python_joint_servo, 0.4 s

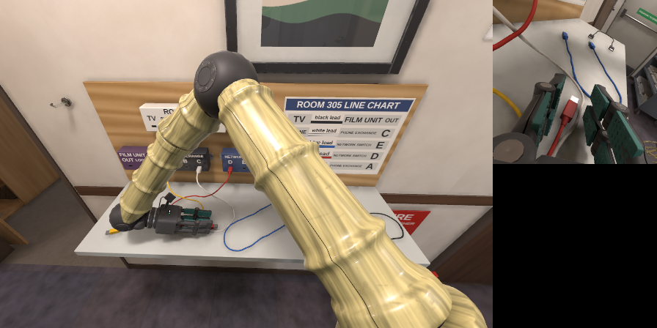R joints 121 -19 45 98 120 108 167, 560 72 34, 6 -94 -35, -98 -11 14, 35. Torso joints 558. Head -7 36. Camera 137 -12 572, 80 -10 -59, -13 -99 0
arm.servo_j([2.105, -0.340, 0.791, 1.711, 2.098, 1.879, 2.908])
arm.gripper.move(0.035)
torso.move(0.558)
head.move(-0.129, 0.631)

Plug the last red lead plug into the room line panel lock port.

arm.servo_j([2.105, -0.339, 0.791, 1.712, 2.098, 1.877, 2.909])
arm.gripper.move(0.000)
